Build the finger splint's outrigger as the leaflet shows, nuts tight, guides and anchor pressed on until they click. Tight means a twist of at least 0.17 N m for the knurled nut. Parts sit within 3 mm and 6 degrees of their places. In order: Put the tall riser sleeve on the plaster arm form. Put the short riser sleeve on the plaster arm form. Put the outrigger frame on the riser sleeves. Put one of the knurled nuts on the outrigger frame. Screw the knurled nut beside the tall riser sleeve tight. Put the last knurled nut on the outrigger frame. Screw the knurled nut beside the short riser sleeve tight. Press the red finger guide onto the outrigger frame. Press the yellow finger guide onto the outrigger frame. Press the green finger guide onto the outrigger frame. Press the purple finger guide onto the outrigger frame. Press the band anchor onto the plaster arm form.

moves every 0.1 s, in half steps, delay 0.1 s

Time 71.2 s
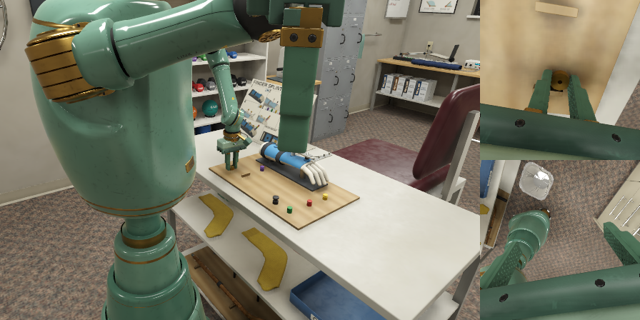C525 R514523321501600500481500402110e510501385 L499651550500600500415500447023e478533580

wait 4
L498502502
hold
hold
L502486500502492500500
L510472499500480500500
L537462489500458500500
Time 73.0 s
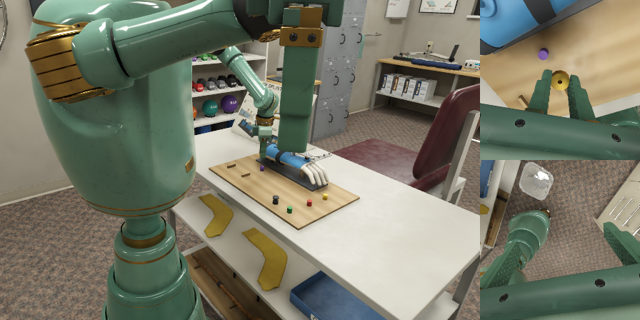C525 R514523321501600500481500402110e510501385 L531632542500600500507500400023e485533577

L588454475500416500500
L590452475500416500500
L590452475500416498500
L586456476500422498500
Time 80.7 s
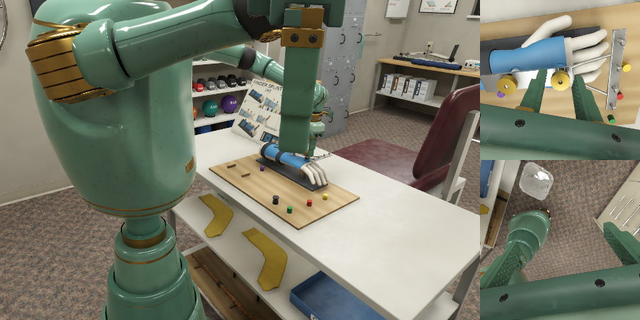C525 R514523321501600500481500402110e510501385 L569624531500600500539500408035e508543561

L500500498500382500500
L500500500500382498500e506490498
L500498500500390498479
L498498500498432500500
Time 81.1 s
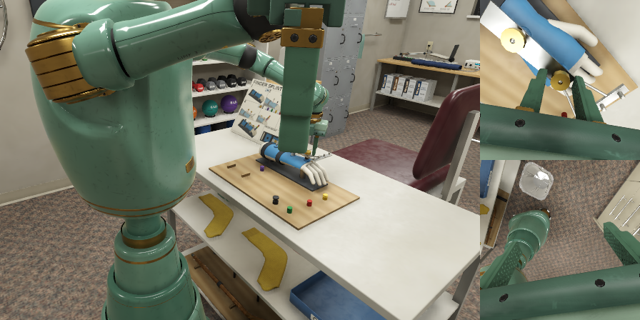C525 R514523321501600500481500402110e510501385 L569624531500600500596500472033e509542561

L498500500498486500500
L498500500500548500500
L498500500500594500500
L498500500500616500500
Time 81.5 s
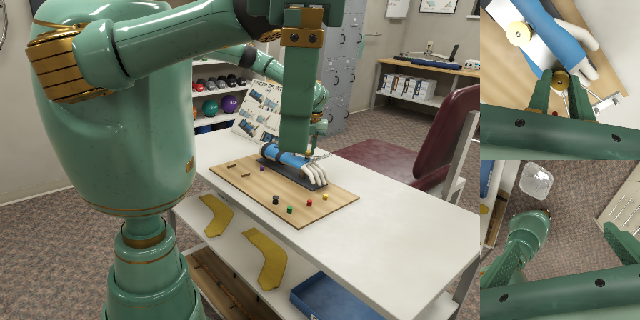C525 R514523321501600500481500402110e510501385 L570624531500600500594500466023e509541561

L498500500502620502500
L498500500502618502500
L498500500500618502500
L498500500500618502500
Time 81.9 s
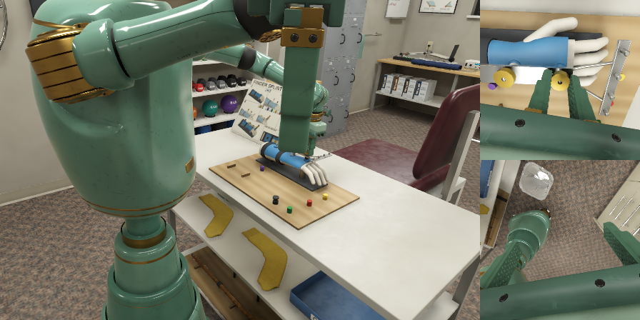C525 R514523321501600500481500402110e510501385 L570624531500600500533500406023e509543561

L498500500502618502500
L498500500502620500500e500498500
L498500500502620500500
L498500502502618502500
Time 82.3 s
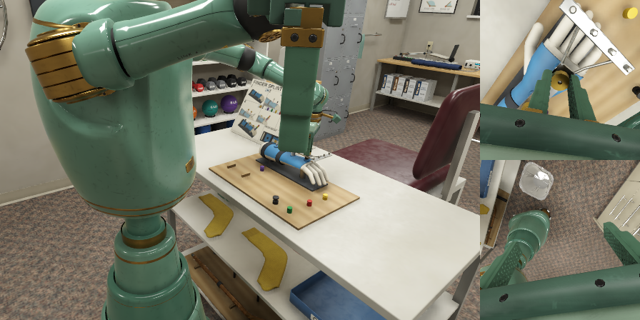C525 R514523321501600500481500402110e510501385 L570624531500600500447500415023e508544561

L498500502502618502500
L498500500502618500500
L498500500500618500500
L498500500500620502500
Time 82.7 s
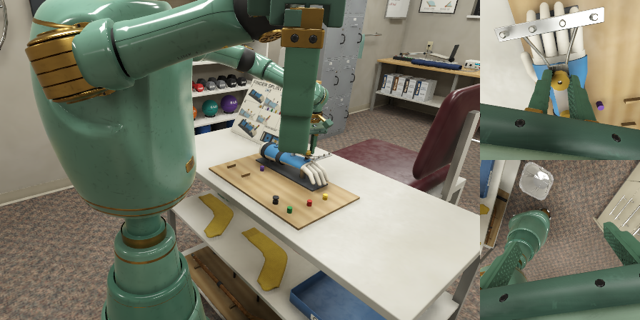C525 R514523321501600500481500402110e510501385 L570624531500600500401500487023e508545561

L498500500502620502500
L498500500502618500500
L498500500500618502500
L498500500500618502500e502498500
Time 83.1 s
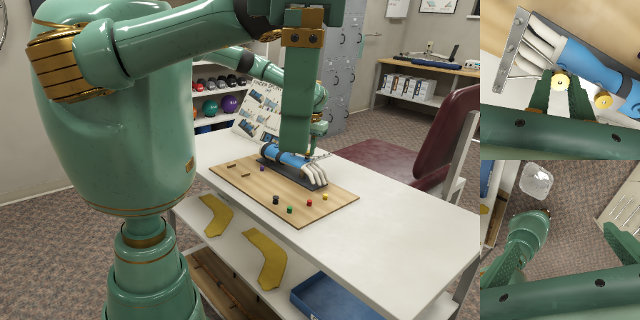C525 R514523321501600500481500402110e510501385 L570624531500600500428500570023e507546561

L498500500500618502500
L498500500502618502500
L498500500502612500500
L498500500500570500500
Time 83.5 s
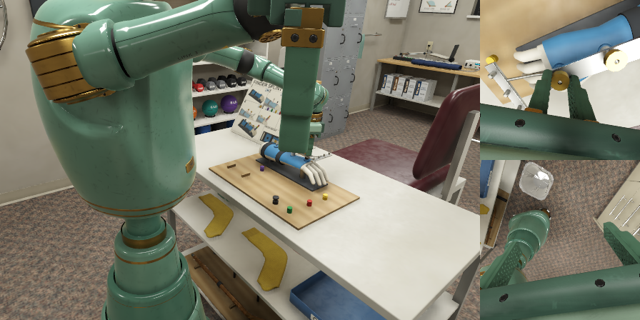C525 R514523321501600500481500402110e510501385 L570624531500600500508500600023e507546561

L498498500500524500500
hold
hold
L498498500500498502512
L498498500500490502500
